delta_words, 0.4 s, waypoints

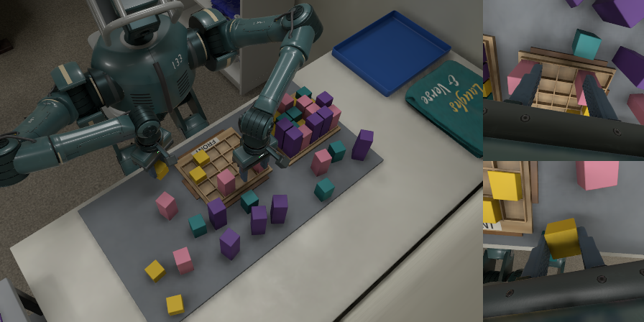R -225 953 572, -1 100 -1, -54 -1 -84, 37. L 40 933 552, 0 100 0, -80 0 -60, 57. Base. Camera 1075, 1 85 53, 100 -1 0

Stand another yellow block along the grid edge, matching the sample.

R right 118 down 7 away 89 cw 12 tipright 1 close 10 L right 136 down 29 near 3 cw 3 B500500500
